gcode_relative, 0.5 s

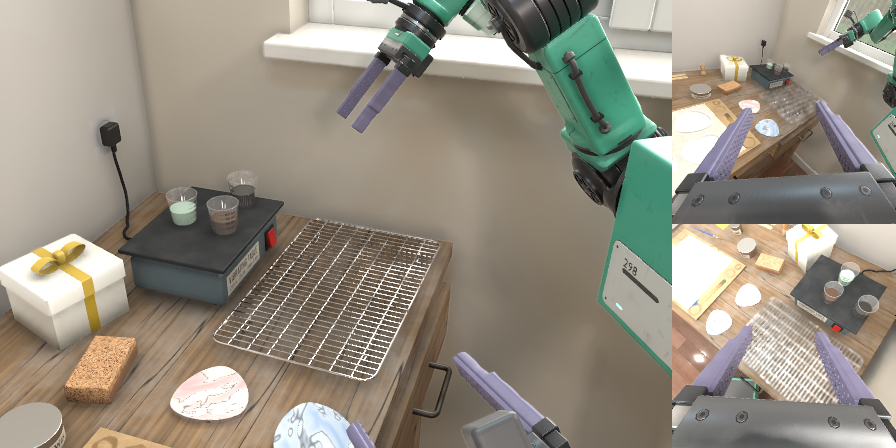R 332 -462 314, 65 9 -75, -2 -99 -14, 80. L 449 116 327, 7 -97 -21, -91 -15 38, 80. Camera 594 457 687, -22 -84 -50, -97 25 0

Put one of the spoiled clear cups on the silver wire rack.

T1 G91 G1 X81.1 Y-49.2 Z-64.3 A-3.0 B7.8 C-18.6 S72.0
